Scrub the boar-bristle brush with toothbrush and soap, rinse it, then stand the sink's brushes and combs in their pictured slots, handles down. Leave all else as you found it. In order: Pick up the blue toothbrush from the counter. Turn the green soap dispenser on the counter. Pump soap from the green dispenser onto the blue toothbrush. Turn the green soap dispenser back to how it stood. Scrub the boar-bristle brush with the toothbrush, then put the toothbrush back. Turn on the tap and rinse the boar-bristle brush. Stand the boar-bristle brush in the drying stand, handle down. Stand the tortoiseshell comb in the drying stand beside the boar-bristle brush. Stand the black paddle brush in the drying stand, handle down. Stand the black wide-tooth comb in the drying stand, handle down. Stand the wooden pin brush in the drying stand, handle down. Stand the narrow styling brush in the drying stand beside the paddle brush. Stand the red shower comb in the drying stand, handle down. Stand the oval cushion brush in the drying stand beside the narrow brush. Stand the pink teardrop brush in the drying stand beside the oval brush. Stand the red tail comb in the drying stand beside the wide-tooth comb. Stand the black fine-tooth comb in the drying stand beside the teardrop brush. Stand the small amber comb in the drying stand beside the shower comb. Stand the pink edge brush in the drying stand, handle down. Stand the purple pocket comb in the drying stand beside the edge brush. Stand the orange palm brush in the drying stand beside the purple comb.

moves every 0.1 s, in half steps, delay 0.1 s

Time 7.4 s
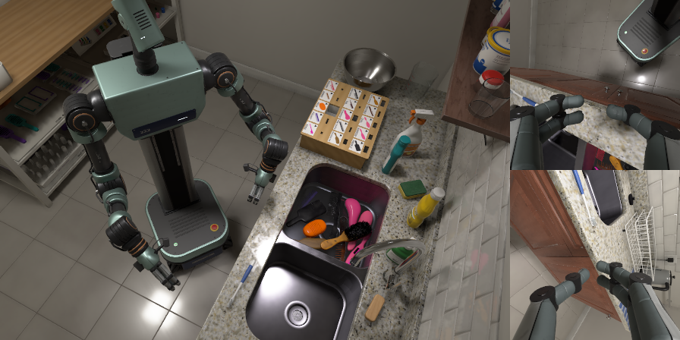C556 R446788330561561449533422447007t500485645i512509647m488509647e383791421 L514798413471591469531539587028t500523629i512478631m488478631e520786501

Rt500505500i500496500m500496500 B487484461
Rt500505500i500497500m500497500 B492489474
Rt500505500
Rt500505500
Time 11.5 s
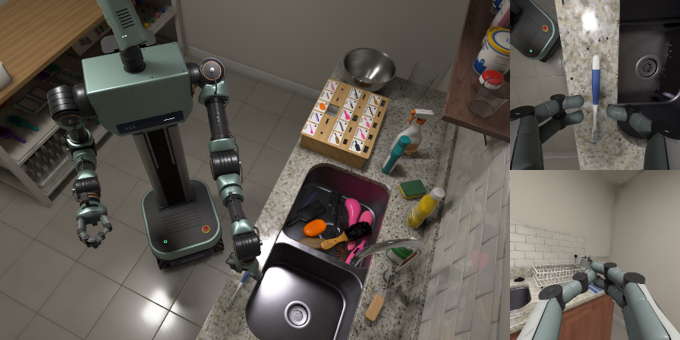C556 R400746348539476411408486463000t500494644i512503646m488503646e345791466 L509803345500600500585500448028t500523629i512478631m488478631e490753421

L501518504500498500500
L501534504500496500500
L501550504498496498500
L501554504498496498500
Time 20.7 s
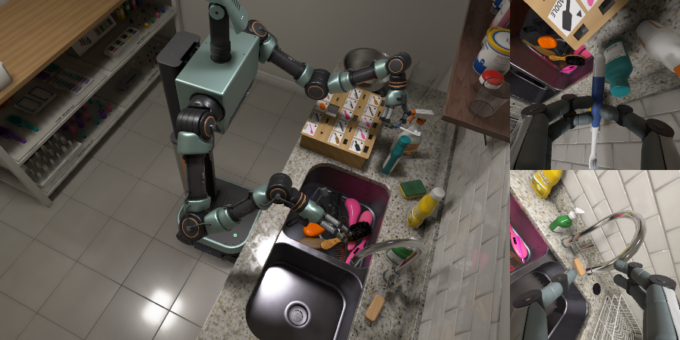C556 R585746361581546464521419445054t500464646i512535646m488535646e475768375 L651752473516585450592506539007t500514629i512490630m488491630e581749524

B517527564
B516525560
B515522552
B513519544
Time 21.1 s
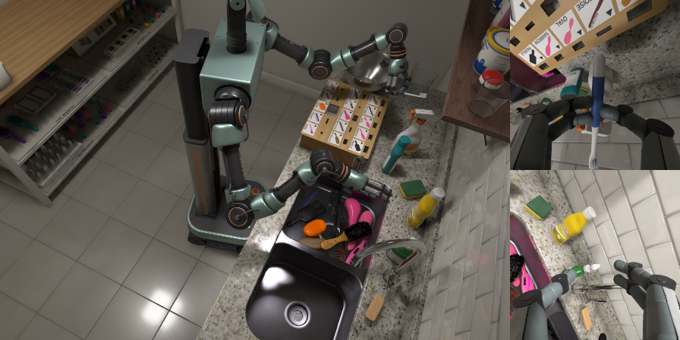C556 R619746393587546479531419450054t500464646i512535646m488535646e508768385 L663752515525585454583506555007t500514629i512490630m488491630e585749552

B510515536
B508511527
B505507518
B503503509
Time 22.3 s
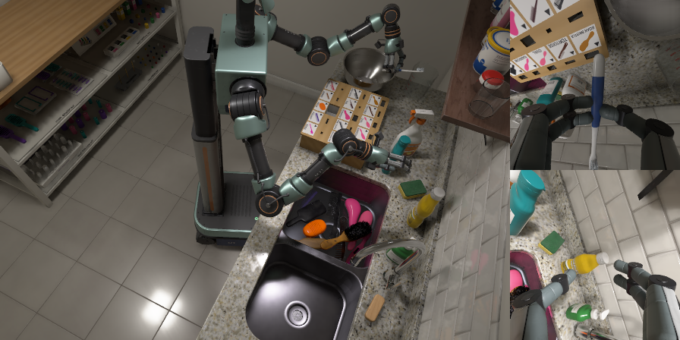C556 R638746417588546491537419454054t500464646i512535646m488535646e529768396 L667752544531585457575506565007t500514629i512490630m488491630e584749571

R496500501 L496500501
R496510501e503516506 L498510502e502510500
R498524500e505532505 L498526502e502524500
R498540500e503546506 L498542502e500540500
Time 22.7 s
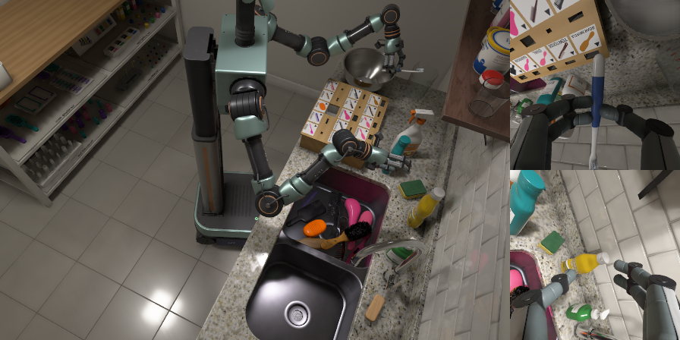C556 R638747417588546490537419454054t500464646i512535646m488535646e529769396 L666753544531585457576505565007t500514629i512490630m488491630e584750571

R498552500e499552506 L498552500e498548500
R498554500e497552507 L496552501e498548500
R496548501e499550506 L496548501e500546500
R496542501e503548506 L496542503e500542500
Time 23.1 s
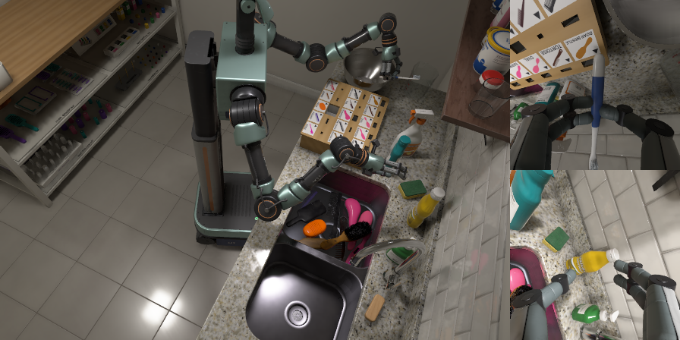C556 R639757416588546490537419454054t500464646i512535646m488535646e528778396 L667763544531585457575506565007t500514629i512490630m488491630e584760571

R496540503e505548505 L496540503e502540500
R498534502e507544505 L498534502e504536499
R498522500e513538502 L498524500e506528499
hold
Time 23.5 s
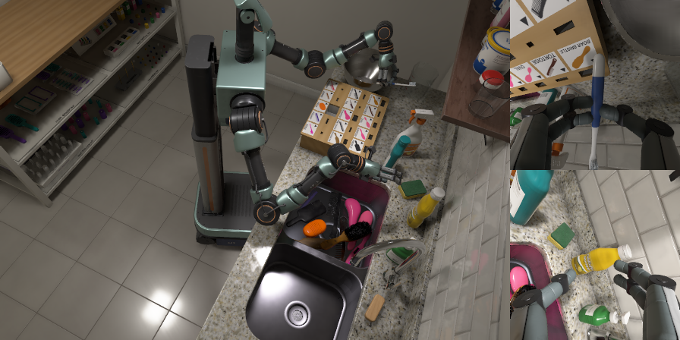C556 R638766417588546491537419454054t500464646i512535646m488535646e528787396 L667772544531585457575505565007t500514629i512490630m488491630e584769571

R496498501
hold
hold
hold
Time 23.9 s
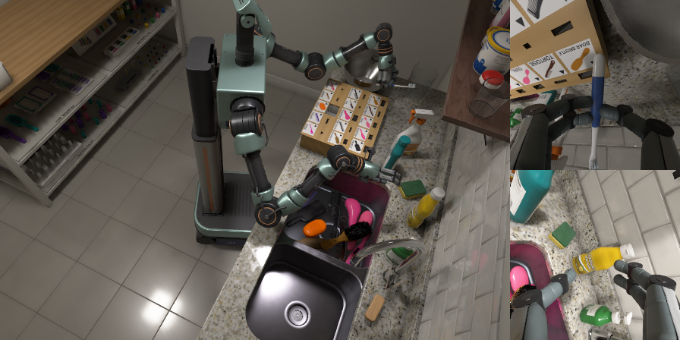C556 R638767417588546490537419454054t500464646i512535646m488535646e529789396 L666773544531585457575506565007t500514629i512490630m488491630e584771571

R507500482492502510500 L514494497503500495500
R518502462481502520500 L533490492509498492500
R528504444472502534500 L552484484514496487500
R532506431465500543500 L562482483518496485500
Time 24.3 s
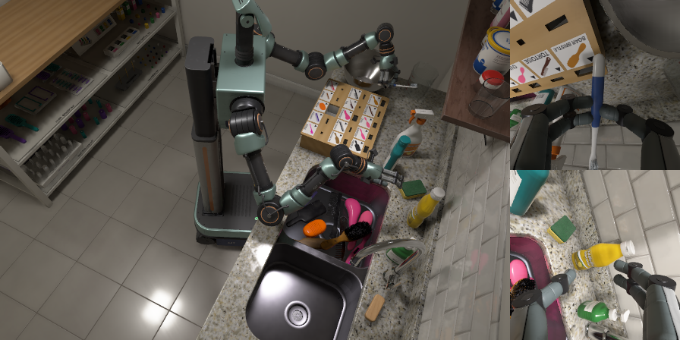C556 R640768413585551487542419458054t500464646i512535646m488535646e534789398 L670772543533585460575502566007t500514629i512490630m488491630e585768569

R533502427464498549500 L556482484518498485500
R531500423465496553500 L541484491514498487500
R525498426468494557500 L520490496508498490500
R523498425470492558500
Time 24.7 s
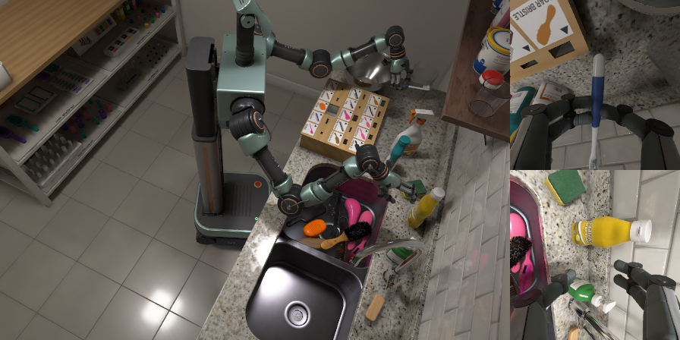C556 R647770397565572474568430477054t500464646i512535646m488535646e553785408 L681770540542586470574487567007t500514629i512490630m488491630e588760563

R521498427472490558500
R519498427472488558500 L496498501
R511494435472486558500
R502490443474486558500
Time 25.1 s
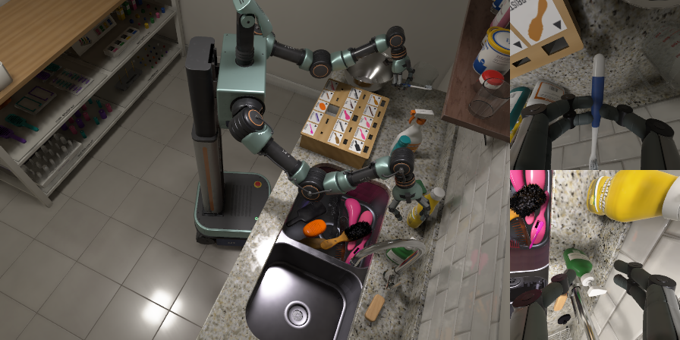C556 R651770382533586463592462494054t500464646i512535646m488535646e570770416 L683769540544585472573485567007t500514629i512490630m488491630e588760562

R498490458478486549500
R497490472482488538500
R496494487487492521500
R495496495493498507500
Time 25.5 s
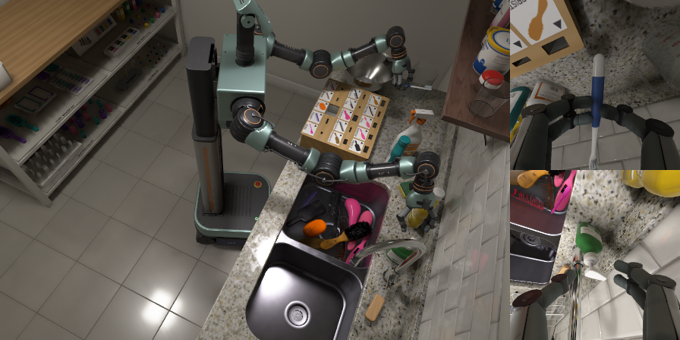C556 R651769372506588452600496507054t500464646i512535646m488535646e579755421 L683769540544585471573485567007t500514629i512490630m488491630e588760562

R496498499
hold
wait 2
R496498503
hold
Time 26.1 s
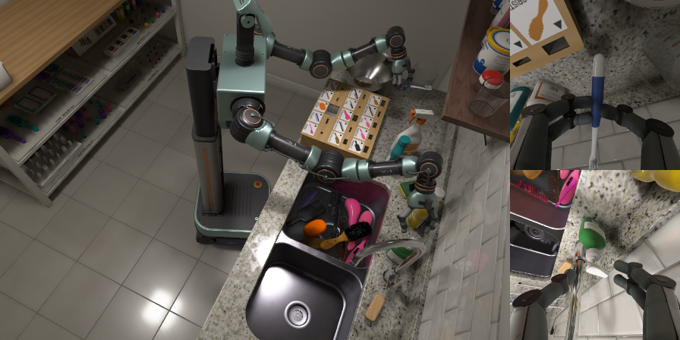C556 R650769371504587450600500508054t500464646i512535646m488535646e580754422 L682769540544585471573485567007t500514629i512490630m488491630e588760562

R496498503
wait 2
R494512501494506499500
R494530499488512500500
R494546491488512500500 Lt500485489i500511495m500510495
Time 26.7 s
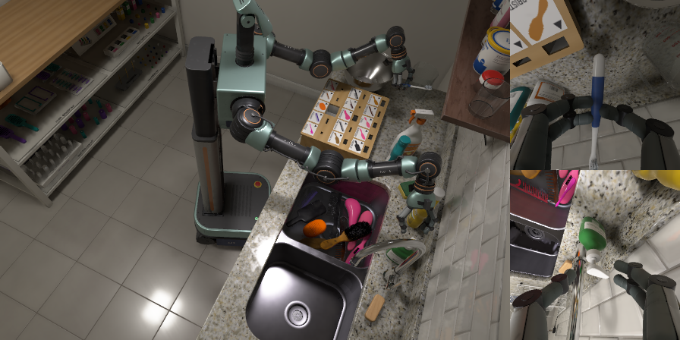C556 R650771371503585448600500505054t500464646i512535646m488535646e580755422 L682769540544585471573485567007t500514629i512490630m488491630e588760562

R495550483490510500500
R495548474
R495538474
R496526478
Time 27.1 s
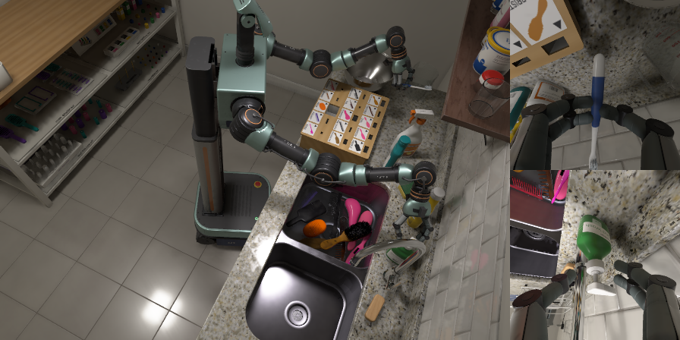C556 R650781367499582443600500499054t500464646i512535646m488535646e578760423 L683769540544585471573485567007t500514629i512490630m488491630e588760562

R496518489
R497508496
hold
hold
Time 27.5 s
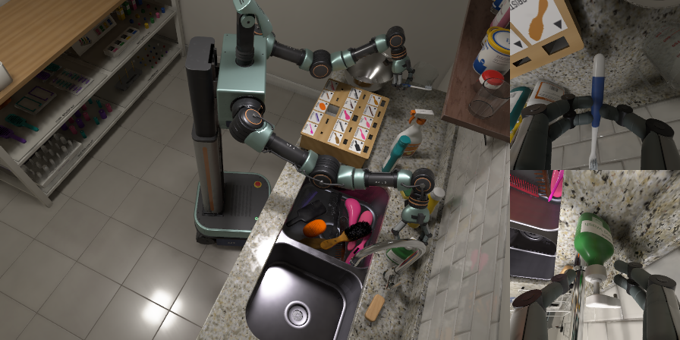C556 R650784364499582443600500499054t500464646i512535646m488535646e577761421 L682769539544585471573485567007t500514629i512490630m488491630e588760562

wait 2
Rt500505500i500496500m500496500
Ri500495500m500495500
Rt500506500i500495500m500495500
Rt500506500i500495500m500495500
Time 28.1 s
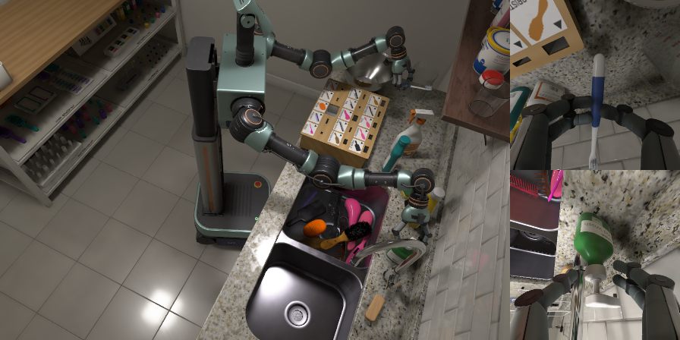C556 R650784364499582443600500499048t500467646i512532646m488532646e577761421 L682769539544585471573485567007t500514629i512490630m488491630e588760562

Rt500506500i500495500m500495500
Rt500506500i500495500m500495500
Rt500506500i500495500m500495500
Rt500506500i500495500m500495500
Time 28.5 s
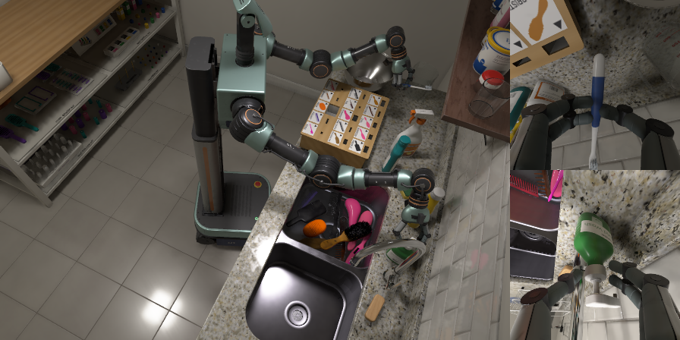C556 R650784364499582443600500499035t500474646i512527646m488527646e577761421 L682769539544585471573485567007t500514629i512490630m488491630e588760562

Rt500506500i500495500m500495500
Rt500501499i500495500m500495500
Ri500499500m500495500
Rt500506498i500498499m500498499
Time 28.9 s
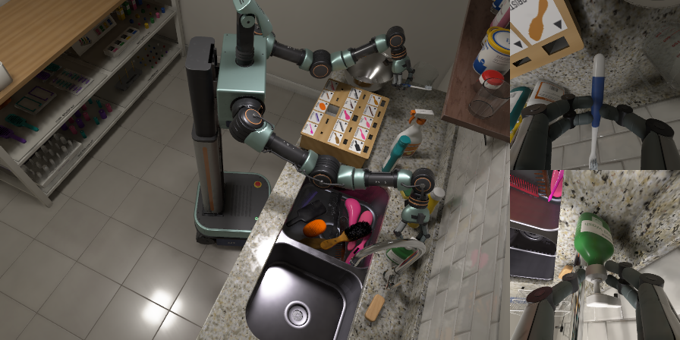C556 R649784364499582443600500499026t500479646i512522647m488522647e577761421 L682769540544585471573485567007t500514629i512490630m488491630e588760562

Rt500514496i500494498m500495498
Rt500518494i500489497m500491497
Rt500513495i500491497m500492497
Rt500512496i500490497m500491497
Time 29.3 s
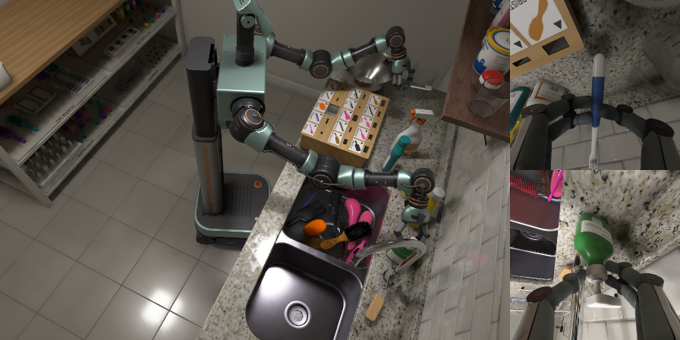C556 R650784364499582443600500499023t500481645i512521646m488521646e577761421 L682769539544585471573485567007t500514629i512490630m488491630e588760562

hold
hold
hold
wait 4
R496492501500498500500
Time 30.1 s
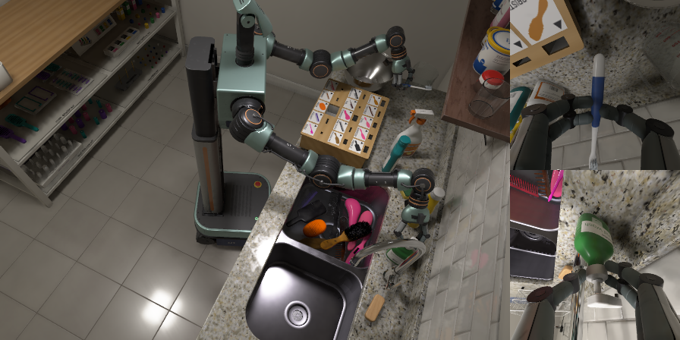C556 R650784364499582443600500499023t500481645i512521646m488521646e577761421 L682769539544585471573485567007t500514629i512490630m488491630e588760562

R494488503500492500500
R492488503500478500500i500489497
R491490504500464498500t500513495i500489496m500490497
R489494504500456498500t500515494i500487496m500488496
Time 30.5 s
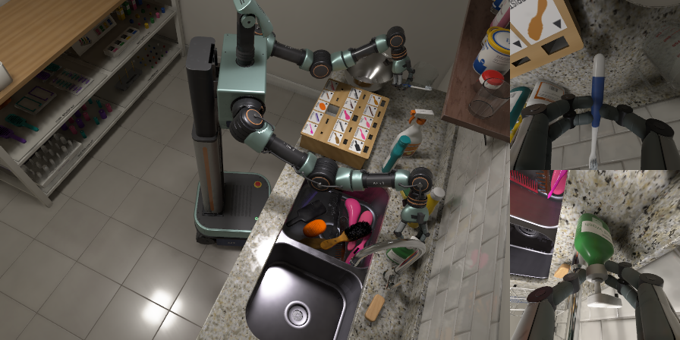C556 R649783365505582443600501510023t500481645i512521646m488521646e576763420 L683769539544585471573485567007t500514629i512490630m488491630e588760562

R489494506500452500500t500517493i500486495m500487495
R491494506500452500500
R491494506500452500500
R491494506500452500500m500488496
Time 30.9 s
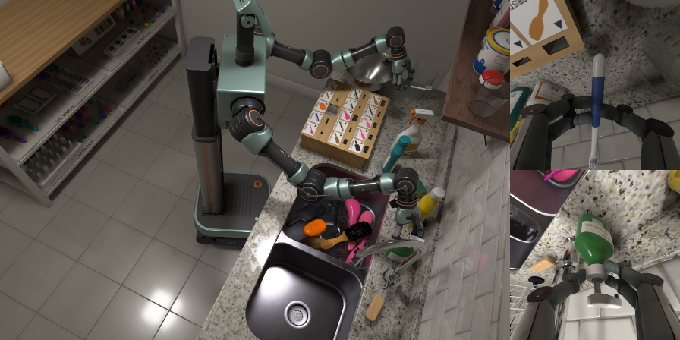C556 R648783365524582448591500542022t500481645i512521646m488520646e568773414 L682769539544585471573485567007t500514629i512490630m488491630e588760562

R491494504500452500500
R491496504500454500500
R491496504500454498500
R491496504500452498500
